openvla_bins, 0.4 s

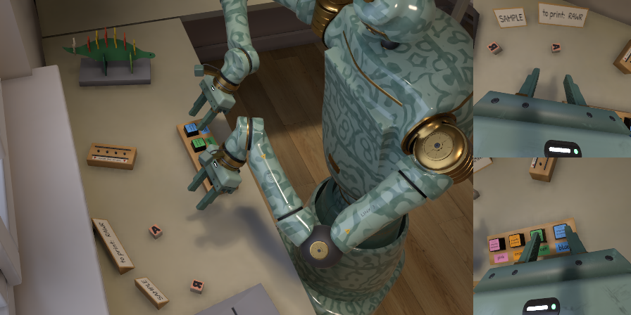R -108 -106 1462, -58 68 44, -40 -71 58, 49. L -93 92 1268, -58 68 44, -40 -71 58, 49. Base. Camera 1147, 6 -64 -76

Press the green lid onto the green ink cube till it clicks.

120 69 160 128 128 128 113 128 128 128 128 128 128 113 128 128 128
